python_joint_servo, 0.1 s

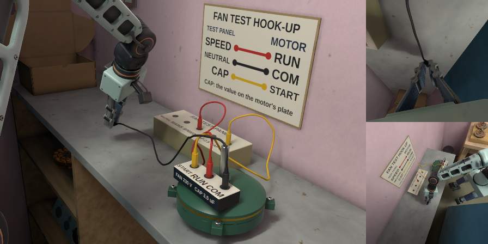R joints -4 25 -13 97 43 47 72, 624 51 69, 36 37 -86, -92 32 -25, 10. Torso joints 255. Base. Camera -208 -305 429, 91 18 -38, 21 -98 5
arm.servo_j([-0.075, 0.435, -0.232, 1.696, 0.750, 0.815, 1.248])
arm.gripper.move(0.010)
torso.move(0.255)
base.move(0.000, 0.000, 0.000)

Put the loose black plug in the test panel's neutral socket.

arm.servo_j([-0.115, 0.431, -0.262, 1.645, 0.626, 0.828, 1.238])
arm.gripper.move(0.000)
